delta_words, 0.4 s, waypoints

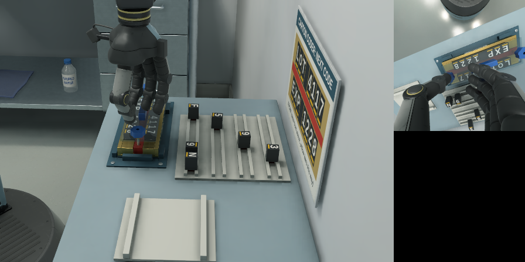R -109 473 870, -1 100 -1, 42 1 91, 38, tips 0 -31 176, 30 27 178, 0 31 178, -30 27 178. Base. Camera 572, 1 52 85, 100 -2 0

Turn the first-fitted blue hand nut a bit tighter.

R right 1 away 32 ccw 43 close 2t500500500i500501500m500498500r500501500 B500500500
